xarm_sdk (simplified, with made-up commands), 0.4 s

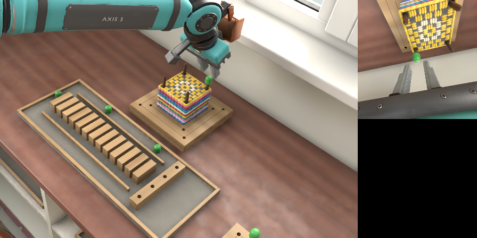R 736 -332 964, 42 -7 -91, 15 99 0, 27. Camera -34 -667 1593, 64 33 -70, 55 -83 11
arm.set_servo_cartesian([736.3, -332.0, 964.5, -179.8, 24.9, 171.2])
arm.set_gripper_position(205)

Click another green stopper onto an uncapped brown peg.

arm.set_servo_cartesian([671.1, -326.1, 981.0, -179.9, 23.2, 171.2])
